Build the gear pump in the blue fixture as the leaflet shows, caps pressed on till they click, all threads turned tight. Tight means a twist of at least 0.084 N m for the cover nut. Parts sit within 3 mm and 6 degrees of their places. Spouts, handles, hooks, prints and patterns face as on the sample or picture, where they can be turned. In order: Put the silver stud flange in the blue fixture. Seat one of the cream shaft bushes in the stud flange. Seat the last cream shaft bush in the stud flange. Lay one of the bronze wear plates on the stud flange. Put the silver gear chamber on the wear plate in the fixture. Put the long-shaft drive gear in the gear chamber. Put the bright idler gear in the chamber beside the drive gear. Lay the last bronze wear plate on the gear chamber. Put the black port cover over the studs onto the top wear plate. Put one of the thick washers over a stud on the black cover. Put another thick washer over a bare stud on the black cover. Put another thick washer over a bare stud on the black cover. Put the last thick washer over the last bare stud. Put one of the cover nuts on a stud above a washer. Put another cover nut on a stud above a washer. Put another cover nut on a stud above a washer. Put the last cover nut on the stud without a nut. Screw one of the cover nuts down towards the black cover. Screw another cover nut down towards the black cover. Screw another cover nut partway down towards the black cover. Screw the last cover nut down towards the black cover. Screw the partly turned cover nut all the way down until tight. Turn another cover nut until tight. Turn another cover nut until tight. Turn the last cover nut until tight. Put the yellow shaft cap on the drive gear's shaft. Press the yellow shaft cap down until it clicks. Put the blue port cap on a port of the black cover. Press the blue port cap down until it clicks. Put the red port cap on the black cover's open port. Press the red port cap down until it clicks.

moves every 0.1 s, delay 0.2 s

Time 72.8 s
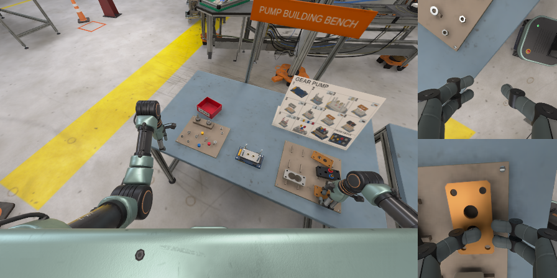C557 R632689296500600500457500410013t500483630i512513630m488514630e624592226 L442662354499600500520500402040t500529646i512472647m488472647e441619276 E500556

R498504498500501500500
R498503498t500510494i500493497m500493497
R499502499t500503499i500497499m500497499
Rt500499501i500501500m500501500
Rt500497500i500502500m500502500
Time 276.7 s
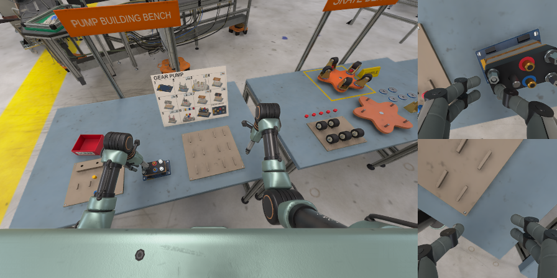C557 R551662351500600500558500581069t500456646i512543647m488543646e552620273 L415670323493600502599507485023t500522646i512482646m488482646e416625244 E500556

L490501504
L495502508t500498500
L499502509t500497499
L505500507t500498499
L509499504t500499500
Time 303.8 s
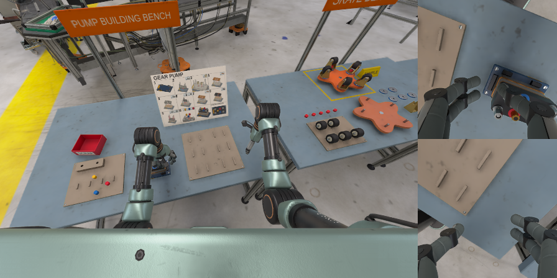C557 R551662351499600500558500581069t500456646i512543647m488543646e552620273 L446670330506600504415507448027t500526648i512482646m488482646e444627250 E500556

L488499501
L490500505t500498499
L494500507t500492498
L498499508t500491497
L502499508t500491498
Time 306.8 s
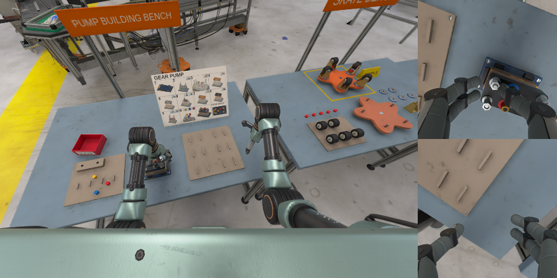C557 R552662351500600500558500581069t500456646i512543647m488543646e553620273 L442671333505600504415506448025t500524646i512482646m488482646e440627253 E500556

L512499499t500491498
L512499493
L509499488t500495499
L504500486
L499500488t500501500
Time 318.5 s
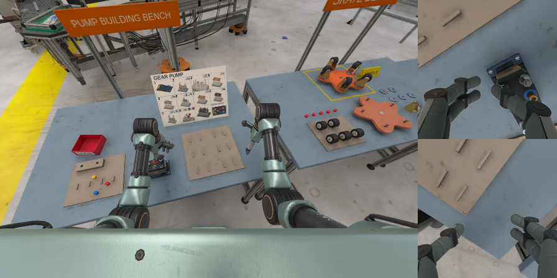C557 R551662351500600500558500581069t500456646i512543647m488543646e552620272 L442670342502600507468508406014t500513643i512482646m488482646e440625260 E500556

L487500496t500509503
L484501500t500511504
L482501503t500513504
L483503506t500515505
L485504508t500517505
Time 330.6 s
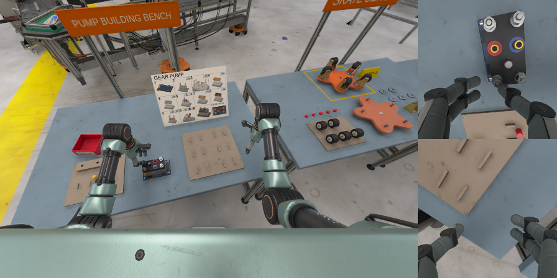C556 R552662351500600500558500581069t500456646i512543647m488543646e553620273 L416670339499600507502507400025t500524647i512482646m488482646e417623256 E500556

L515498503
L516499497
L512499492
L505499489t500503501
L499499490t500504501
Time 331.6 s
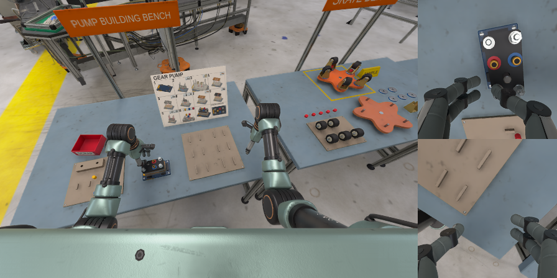C557 R551662351499600500558500581069t500456646i512543647m488543646e552620272 L419669337500600508502508400016t500515644i512482646m488482646e417624253 E500556

L490503507t500507502
L496503508t500506502
L501502507t500504501
L504501504t500502501
L505501500
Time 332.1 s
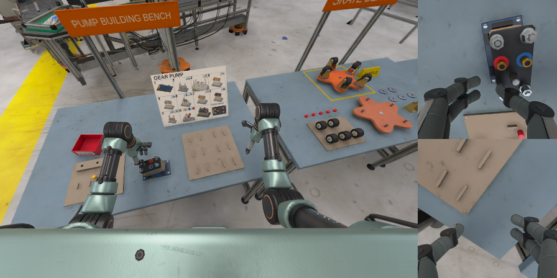C557 R551662351500600500558500581069t500456646i512543647m488543646e552620273 L418669340500600507502507400023t500523647i512482646m488482646e418623257 E500556

L505500495t500501500
L503500491t500502500
L501500488
L498500487
L494501489
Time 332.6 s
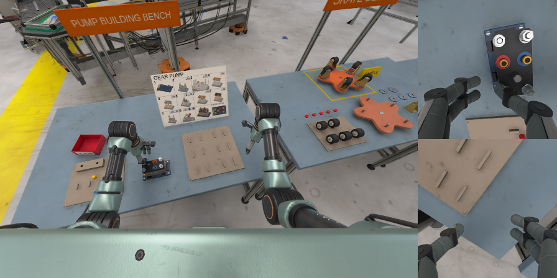C557 R551662351500600500558500581069t500456646i512543647m488543646e553620272 L421670339500600508502508400018t500517645i512482646m488482646e421624255 E500556

L489501491t500506502
L485501496t500506502
L484501500t500507502
L486501505
L490502508
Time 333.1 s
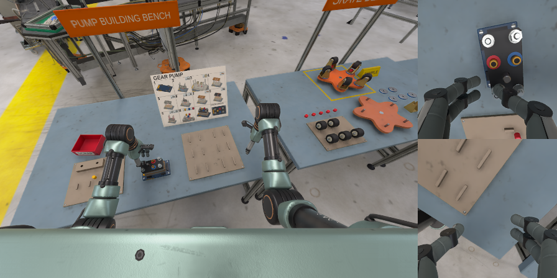C557 R551662351499600500558500581069t500456646i512543647m488543646e552620273 L418669337500600508502508400020t500519645i512482646m488482646e416624254 E500556

L496502509
L501502507t500500501
L504502505t500498500
L505501501t500497500
L504501496t500497499
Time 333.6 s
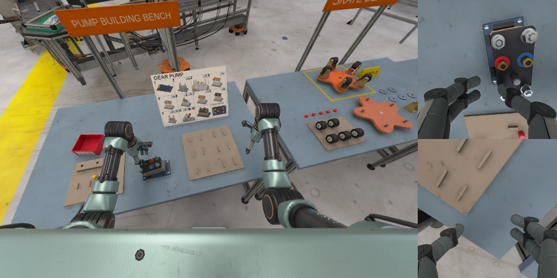C557 R551662351500600500558500581069t500456646i512543647m488543646e552620273 L418670341500600507503507400024t500524647i512482646m488482646e418623257 E500556

L503500492t500497499
L500499490
L498499489
L493500490t500502501
L490500491
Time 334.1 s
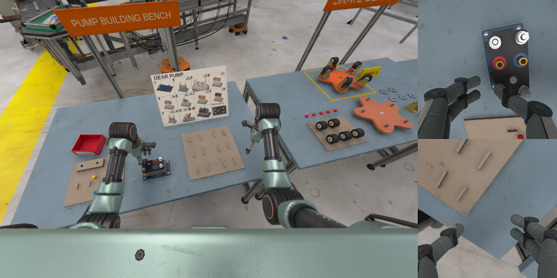C557 R551662351500600500558500581069t500456646i512543647m488543646e553620272 L421670338500600508502508400017t500516645i512482646m488482646e420624254 E500556

L491501488501500501500t500504501
L494502485502500500500t500505501
L496501489502500500500t500504501
Lt500501500
hold
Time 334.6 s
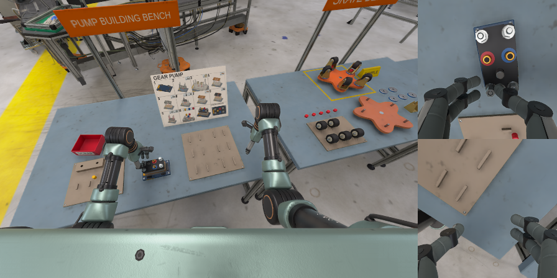C557 R552662351500600500558500581069t500456646i512543647m488543646e553620273 L419670333500600510502510401020t500519645i512482646m488482646e417624249 E500556

hold
L502499499
hold
L499499501
L498498508498500500500t500500501
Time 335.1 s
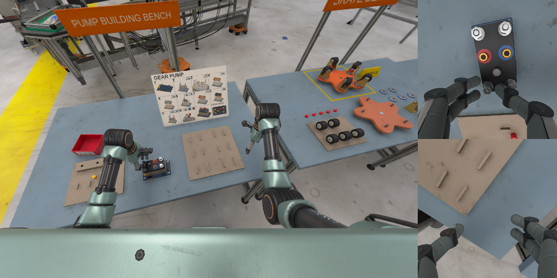C557 R551662351500600500558500581069t500456646i512543647m488543646e552620272 L419670333500599510502510401020t500520645i512482646m488482646e416624248 E500556

L496497511497500500500
L494497509t500499500
L492498507
L494499508t500494498
L498499510
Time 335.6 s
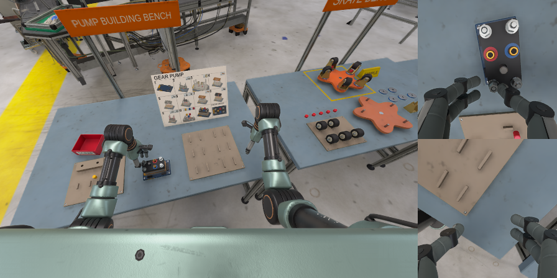C557 R551662351500600500558500581069t500456646i512543647m488543646e552620273 L417670336500600507502507400025t500524647i512482646m488482646e416623254 E500556

L504499510t500492497
L509498509t500490497
L514498506
L517499502t500489497
L517500496
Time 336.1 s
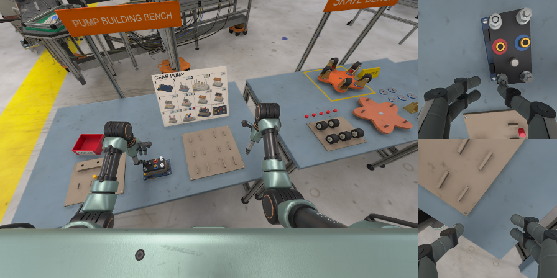C556 R552662351500600500558500581069t500456646i512543647m488543646e554620273 L417670340499600507502507400022t500521646i512482646m488482646e419623258 E500556

L512500491t500499499
L503498489t500504501
L496498490t500506502
L491500492
L488501495t500506502
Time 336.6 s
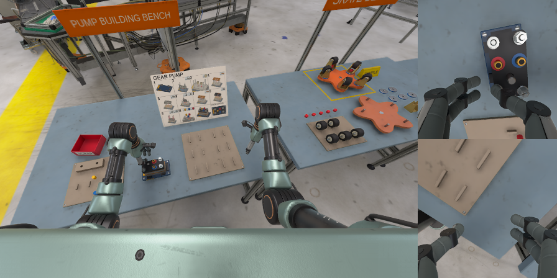C557 R551662351500600500558500581069t500456646i512543647m488543646e552620273 L420670338500600508502508400015t500514643i512482646m488482646e419624254 E500556

L485502498t500508503
L486503502t500509503
L487503505t500509504
L492504507
L497505507500501501500t500507503
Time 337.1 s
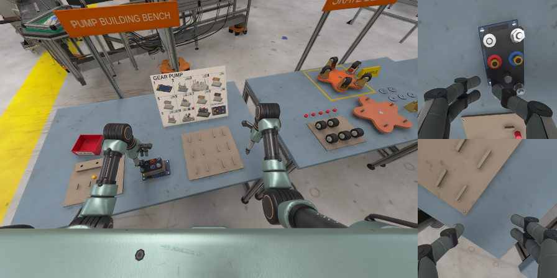C556 R551662351499600500558500581069t500456646i512543647m488543646e552620273 L417669338501600507503507400019t500518645i512482646m488482646e415623256 E500556

L502504506
L505501502
L506500497t500503501
L506500491
L504501488
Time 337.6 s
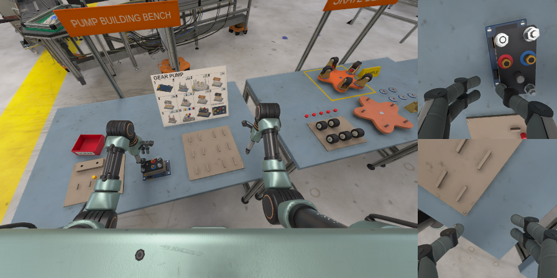C557 R551662350500600500558500581069t500456646i512543647m488543646e552620272 L419670341500600508502508400020t500519646i512482646m488482646e419623257 E500556

L500501487t500505501
L495501488
L491501490t500506501
L487501495
L485500500
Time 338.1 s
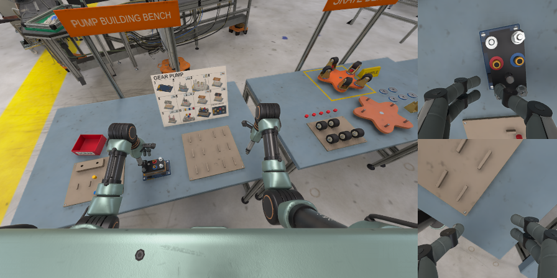C557 R551662351499600500558500581069t500456646i512543647m488543646e552620272 L420670337500600507502507400023t500522647i512482646m488482646e418624253 E500556

L488500504t500499499
L493499508t500497499
L500499509t500495499
L505498509t500493498
L510498507t500492498
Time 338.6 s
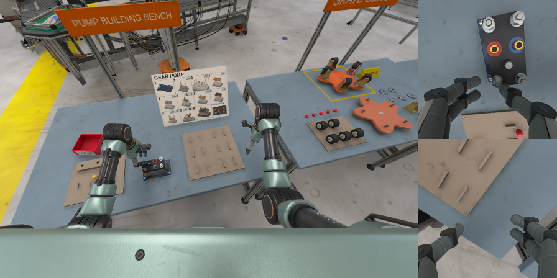C557 R552662351500600500558500581069t500456646i512543647m488543646e553620273 L416670339500600507502507400027t500526647i512482646m488482646e416623256 E500556

L514498505t500490498
L516499502t500489497
L518500498t500488497
L517501495t500488497
L513501493t500491498
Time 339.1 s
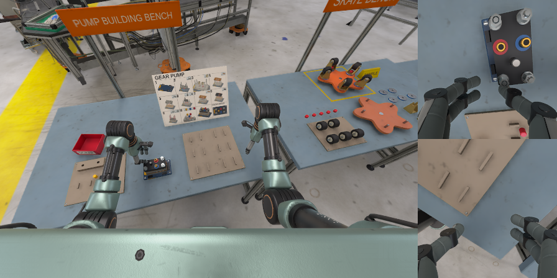C556 R552662351500600500558500581069t500456646i512543647m488543646e554620274 L418670340498600507500507400025t500524646i512482646m488482646e421624258 E500556

L507501494
L499501495t500495499
L494500493502499500500t500496499
L495500488503499500500
L497500487503500500500t500498500
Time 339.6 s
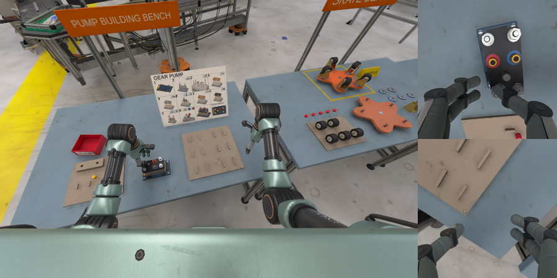C557 R551662351499600500558500581069t500456646i512543647m488543646e552620272 L419670336500600508501508400019t500518645i512482646m488482646e417624252 E500556

L498500491t500499500
Lt500501500
Lt500502500
Lt500503500
hold
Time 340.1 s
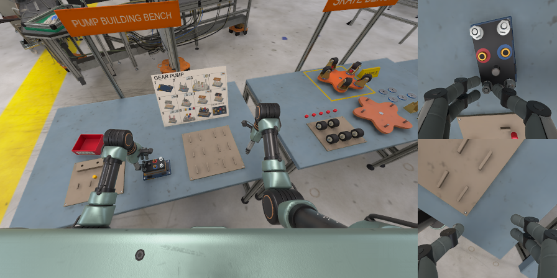C557 R552662351500600500558500581069t500456646i512543647m488543646e553620273 L419671333500599510502510401017t500517645i512482646m488482646e417625248 E500556

L501499500
L499498505499500500500
L497497510497500500500
L494497511
L492498508t500499500
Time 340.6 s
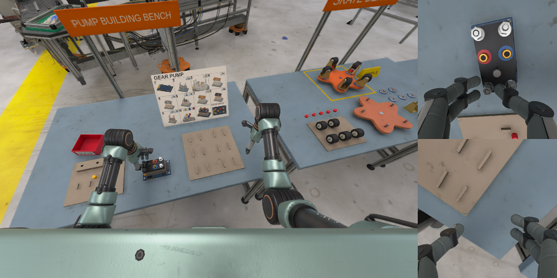C557 R552662351500600500558500581069t500456646i512543647m488543646e553620273 L419670335500600509501509400020t500519645i512482646m488482646e417624252 E500556

L493499508t500495499
L496499510t500494499
L502499510t500492499
L507499509t500491498
L512498506t500492498
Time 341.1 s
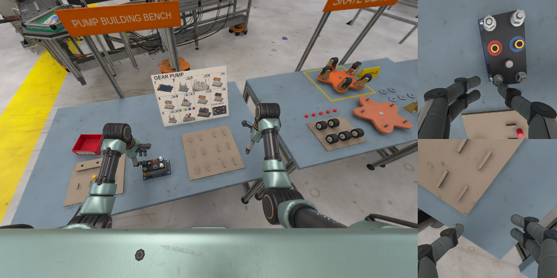C556 R552662351500600500558500581069t500456646i512543647m488543646e553620273 L416670339499600507501507400024t500523646i512482646m488482646e417623256 E500556

L515499502
L516498497
L511499492500499500500
L503499489t500503501
L498499489t500504501
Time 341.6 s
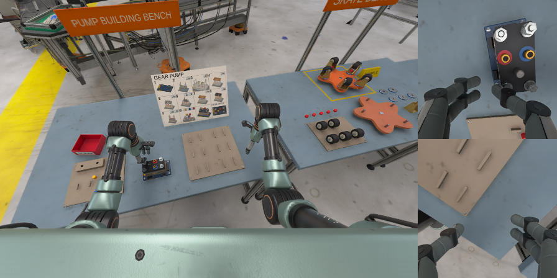C557 R551662351500600500558500581069t500456646i512543647m488543646e552620272 L420670340500600507501507400016t500515644i512482646m488482646e420624256 E500556

L493500491t500506502
L489501493t500507502
L486501495t500509503
L485502498t500510503
L486502502t500511503
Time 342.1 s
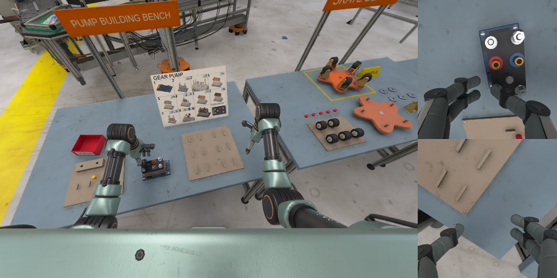C557 R551662351499600500558500581069t500456646i512543647m488543646e552620272 L419670337500600508502508400014t500513643i512482646m488482646e417624253 E500556

L489503505t500512503
L495503507t500510503
L501503507t500508503
L505501504
L506501499t500503501
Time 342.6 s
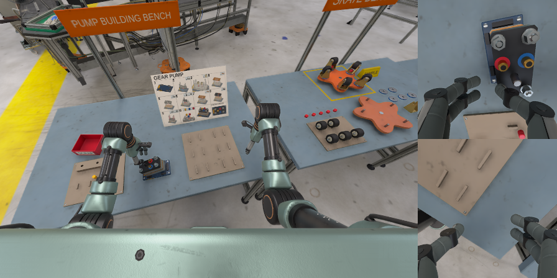C557 R551662351500600500558500581069t500456646i512543647m488543646e552620273 L417670340500600507502507400023t500523646i512482646m488482646e417623257 E500556

L505501494
L504501489t500505501
L502501487
L498501487
L493501489
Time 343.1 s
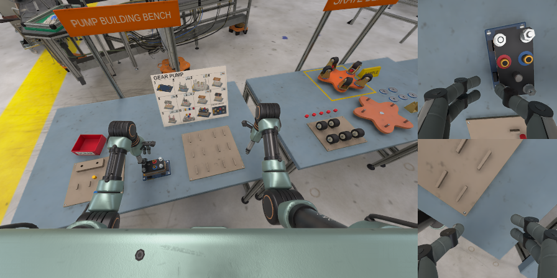C557 R551662350500600500558500581069t500456646i512543647m488543646e553620272 L421670339500600508502508400019t500518645i512482646m488482646e421624255 E500556

L489501491
L485501496
L485500502t500501500
L490499506t500498500
L496499509t500496499
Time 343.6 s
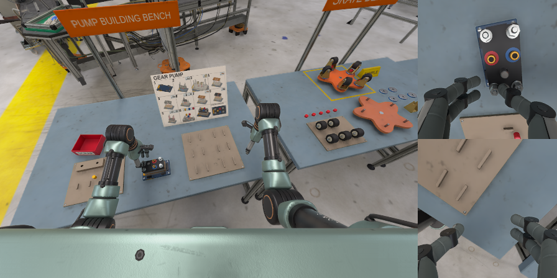C557 R551662351500600500558500581069t500456646i512543647m488543646e552620273 L417670337500600507502507400027t500526647i512482646m488482646e416624254 E500556

L502499509t500494499
L507498508t500493498
L512498505t500492498
L515499503t500490498
L517499499t500489497
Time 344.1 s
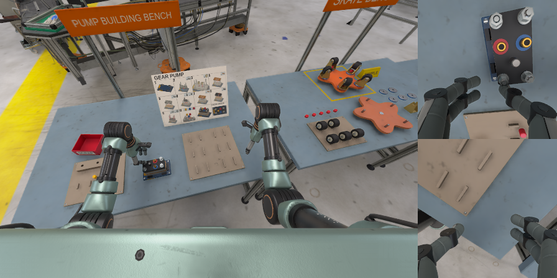C557 R552662351500600500558500581069t500456646i512543647m488543646e553620273 L416670340499600507502507400027t500526647i512482646m488482646e418623258 E500556

L518500497t500488497
L517501494t500489497
L512501494
L505502495t500493498
L497501495t500495499
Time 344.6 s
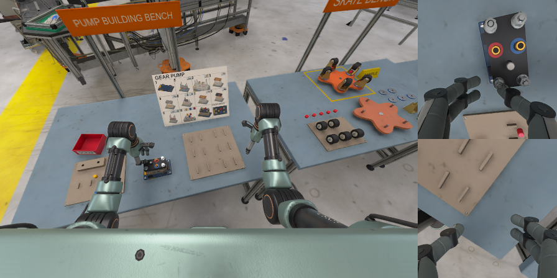C556 R552662351500600500558500581069t500456646i512543647m488543646e554620274 L420670338498600506501506400023t500522646i512482646m488482646e421624256 E500556

L495500491503499500500
L496500487504500500500
L497501488
L499500494t500499500
Lt500501500
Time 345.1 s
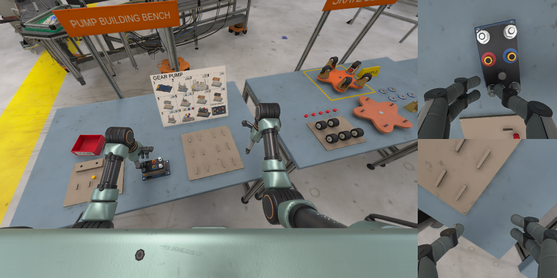C557 R551662351500600500558500581069t500456646i512543647m488543646e552620272 L419671334500599510502510401018t500517645i512482646m488482646e416624248 E500556

Lt500502500
hold
hold
L499498504499500500500
L497497510497500500500
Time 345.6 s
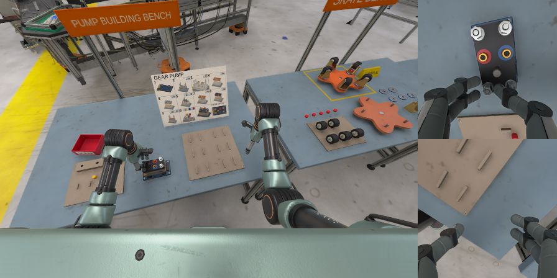C557 R551662351500600500558500581069t500456646i512543647m488543646e552620272 L419671333500599510502510401019t500519645i512482646m488482646e417625248 E500556

L494497511
L492498508
L493499507
L496499509t500494499
L501499511t500493498
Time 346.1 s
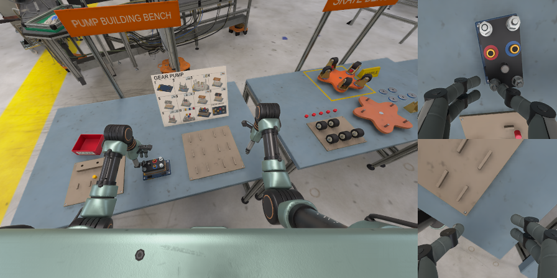C557 R551662351500600500558500581069t500456646i512543647m488543646e553620273 L416670337500600507502507400025t500524646i512482646m488482646e416623254 E500556

L507499510t500492498
L512498506t500492498
L516498501
L513499495500499500500
L509499492t500501501
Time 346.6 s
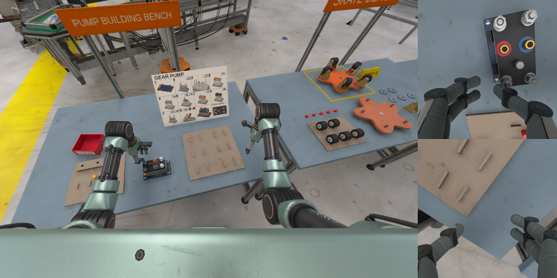C557 R552662351500600500558500581069t500456646i512543647m488543646e553620272 L419670341500600507501507400015t500515644i512482646m488482646e420623257 E500556

L503499490t500503501
L499500490t500505501
L494500491t500506502
L490500492t500508502
L486500495t500510503
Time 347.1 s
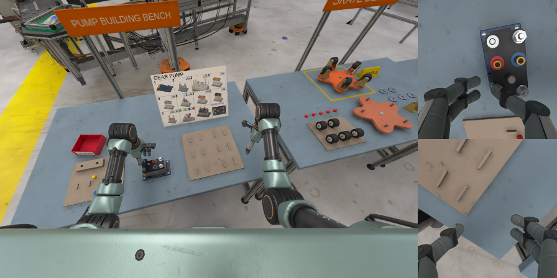C557 R551662351500600500558500581069t500456646i512543647m488543646e552620272 L421670338500600508502508400013t500513643i512482646m488482646e420624254 E500556

L484501498t500511503
L486501502t500512504
L490502505t500512504
L496503506t500511503
L501503506
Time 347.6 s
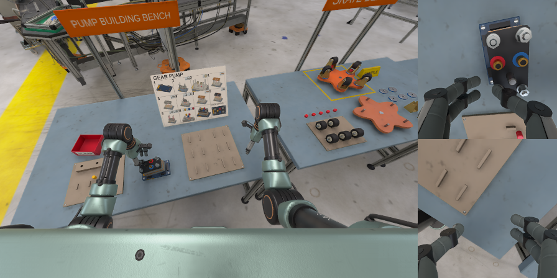C557 R551662351500600500558500581069t500456646i512543647m488543646e552620273 L416670339500600507502507400020t500519645i512482646m488482646e416623256 E500556

L505502504
L506502500t500503501
L504501495t500502501
L502501491t500501501
L499500489t500502501
